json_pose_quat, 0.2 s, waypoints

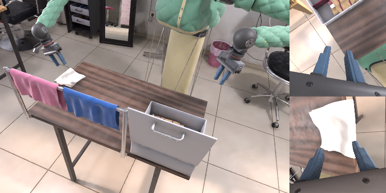R 742 -408 858, -12 45 -88, 23 -85 -47, 55. L 488 457 1072, 17 -9 -98, -49 -87 0, 28. Camera 1330 587 1653, -62 -38 -69, -60 80 10
{"right": {"position": [0.742, -0.408, 0.858], "rotation": [0.239, -0.962, -0.130, 0.031], "gripper": 0.055}, "left": {"position": [0.488, 0.457, 1.072], "rotation": [0.024, 0.963, -0.250, 0.096], "gripper": 0.028}}

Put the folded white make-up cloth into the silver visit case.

{"right": {"position": [0.753, -0.446, 0.838], "rotation": [0.364, -0.922, -0.122, 0.045]}}
